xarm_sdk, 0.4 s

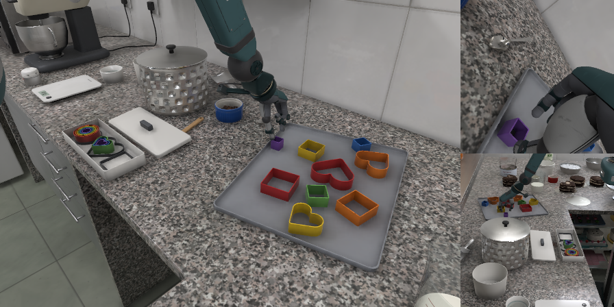R 693 64 56, 5 -19 -98, 94 35 -2, 22, tips 15 21 124, 15 72 125, 6 43 74. Base. Camera 190 -519 498, 43 71 -56, 84 -53 -3
arm.set_servo_cartesian([692.7, 64.5, 56.4, -179.0, 11.5, 110.9])
arm.set_gripper_position(197)
arm.move_thumb(15.4, 20.7, 124.2)
arm.move_index(15.3, 72.3, 125.4)
arm.move_middle(6.3, 43.5, 74.2)
base.move(0.0, 0.0, 0.0)

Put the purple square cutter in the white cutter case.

arm.set_servo_cartesian([694.0, 63.2, 49.9, -179.8, 11.4, 110.5])
arm.set_gripper_position(194)
arm.move_thumb(15.3, 21.2, 124.2)
arm.move_index(15.5, 72.2, 125.1)
arm.move_middle(6.3, 43.5, 73.6)
